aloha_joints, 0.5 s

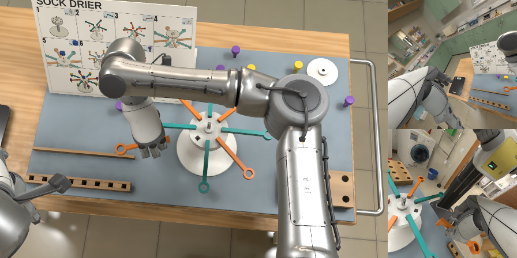R joints 65 60 -60 93 118 -104 -110, 565 -309 211, 1 1 -100, -93 36 -1, 5, tips 17 40 134, 25 62 135, 7 61 135, -12 60 131. L joints 107 38 -65 96 -104 96 -101, 559 -50 483, 0 0 -100, -100 0 0, 104, tips 9 10 133, 25 -112 135, 6 -113 135, -11 -113 131. Torso joints 850. Base. Camera 258 -165 1165, 27 -23 -94, -64 -77 1
[1.872, 0.660, -1.130, 1.675, -1.811, 1.672, -1.754, 1.00, 0.009, 0.010, 0.133, 0.025, -0.112, 0.135, 0.006, -0.113, 0.135, -0.011, -0.113, 0.131, 1.131, 1.056, -1.042, 1.620, 2.068, -1.824, -1.928, 0.05, 0.017, 0.040, 0.134, 0.025, 0.062, 0.135, 0.007, 0.061, 0.135, -0.012, 0.060, 0.131, 0.850, 0.000, 0.000, 0.000]

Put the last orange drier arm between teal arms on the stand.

[1.872, 0.660, -1.126, 1.669, -1.811, 1.675, -1.761, 1.00, 0.009, 0.010, 0.133, 0.025, -0.112, 0.135, 0.006, -0.113, 0.135, -0.011, -0.113, 0.131, 1.275, 1.203, -1.347, 1.795, 2.042, -1.832, -2.343, 0.00, 0.017, 0.057, 0.128, 0.024, 0.053, 0.131, 0.007, 0.056, 0.133, -0.012, 0.059, 0.130, 0.847, 0.000, 0.000, 0.000]
